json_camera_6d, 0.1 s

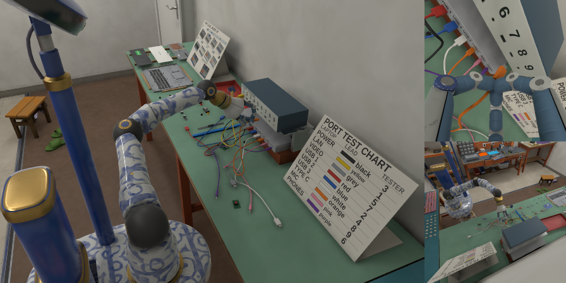R 160 -85 1381, 72 40 57, 59 7 -80, 0, tips 0 -8 133, 4 3 132, -8 6 134. Base. Camera 1722, -3 -82 -57
{"arm": {"position": [0.160, -0.085, 1.381], "rotation": [0.356, -0.916, 0.186, 0.595, 0.069, -0.801], "gripper": 0.000, "thumb": [0.000, -0.008, 0.133], "index": [0.004, 0.003, 0.132], "middle": [-0.008, 0.006, 0.134]}, "base": [0.000, 0.000, 0.000]}

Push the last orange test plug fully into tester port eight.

{"arm": {"position": [0.182, -0.079, 1.396], "rotation": [0.380, -0.913, 0.148, 0.511, 0.074, -0.856], "gripper": 0.007, "thumb": [0.000, 0.007, 0.121], "index": [-0.013, -0.008, 0.115], "middle": [0.013, -0.007, 0.114]}, "base": [0.000, 0.000, 0.000]}
